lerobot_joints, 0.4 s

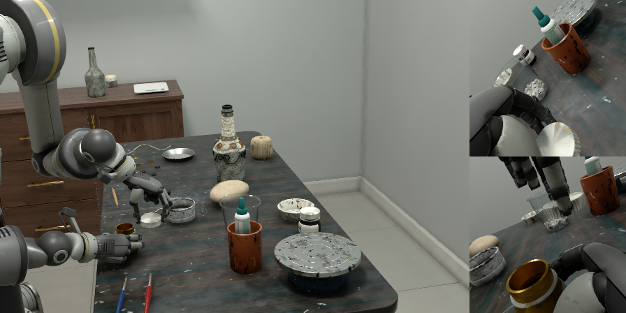R joints 23 13 -79 88 -151 8 -117, 277 231 779, -41 81 -42, 89 45 0, 45, tips 13 10 105, 19 67 105, 4 68 105, -8 34 48, -18 34 44. L joints -13 12 -10 137 -24 -94 55, 359 239 854, 0 0 -100, -69 -72 0, 40, tips 13 -11 105, 20 -63 105, 4 -63 105, -8 -35 47, -18 -35 43. Torso joints 272. Camera 1202 -620 1384, -55 78 -31, 82 56 -4
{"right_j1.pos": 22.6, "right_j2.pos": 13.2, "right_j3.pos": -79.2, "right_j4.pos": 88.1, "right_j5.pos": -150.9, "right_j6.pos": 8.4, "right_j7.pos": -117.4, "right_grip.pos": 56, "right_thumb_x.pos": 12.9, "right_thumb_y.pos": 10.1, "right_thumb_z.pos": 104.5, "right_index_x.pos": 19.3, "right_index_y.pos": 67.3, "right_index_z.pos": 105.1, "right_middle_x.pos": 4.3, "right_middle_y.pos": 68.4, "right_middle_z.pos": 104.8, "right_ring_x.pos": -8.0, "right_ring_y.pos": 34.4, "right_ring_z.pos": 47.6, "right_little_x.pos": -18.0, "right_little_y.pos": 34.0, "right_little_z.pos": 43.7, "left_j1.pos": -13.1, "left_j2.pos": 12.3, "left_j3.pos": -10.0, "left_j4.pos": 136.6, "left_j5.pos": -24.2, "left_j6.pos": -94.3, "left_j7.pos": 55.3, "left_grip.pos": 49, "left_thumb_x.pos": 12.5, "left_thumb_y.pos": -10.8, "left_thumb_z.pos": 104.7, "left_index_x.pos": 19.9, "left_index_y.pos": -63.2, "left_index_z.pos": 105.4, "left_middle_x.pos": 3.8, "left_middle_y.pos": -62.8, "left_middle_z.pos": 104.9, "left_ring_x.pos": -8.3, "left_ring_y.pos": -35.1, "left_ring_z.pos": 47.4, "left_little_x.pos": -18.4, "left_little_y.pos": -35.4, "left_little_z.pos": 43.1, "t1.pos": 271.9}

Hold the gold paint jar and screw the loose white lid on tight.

{"right_j1.pos": 22.6, "right_j2.pos": 13.2, "right_j3.pos": -79.3, "right_j4.pos": 87.7, "right_j5.pos": -150.7, "right_j6.pos": 8.2, "right_j7.pos": -117.4, "right_grip.pos": 38, "right_thumb_x.pos": 16.8, "right_thumb_y.pos": 54.9, "right_thumb_z.pos": 87.3, "right_index_x.pos": 17.4, "right_index_y.pos": 42.5, "right_index_z.pos": 99.1, "right_middle_x.pos": 4.3, "right_middle_y.pos": 44.7, "right_middle_z.pos": 96.9, "right_ring_x.pos": -8.5, "right_ring_y.pos": 34.9, "right_ring_z.pos": 47.0, "right_little_x.pos": -18.0, "right_little_y.pos": 34.9, "right_little_z.pos": 42.7, "left_j1.pos": -24.0, "left_j2.pos": 12.0, "left_j3.pos": -13.7, "left_j4.pos": 142.1, "left_j5.pos": -32.5, "left_j6.pos": -96.1, "left_j7.pos": 66.8, "left_grip.pos": 31, "left_thumb_x.pos": 17.5, "left_thumb_y.pos": -56.5, "left_thumb_z.pos": 86.1, "left_index_x.pos": 17.3, "left_index_y.pos": -38.4, "left_index_z.pos": 97.4, "left_middle_x.pos": 4.2, "left_middle_y.pos": -40.3, "left_middle_z.pos": 96.0, "left_ring_x.pos": -8.4, "left_ring_y.pos": -35.1, "left_ring_z.pos": 47.3, "left_little_x.pos": -17.9, "left_little_y.pos": -34.6, "left_little_z.pos": 43.7, "t1.pos": 272.4}
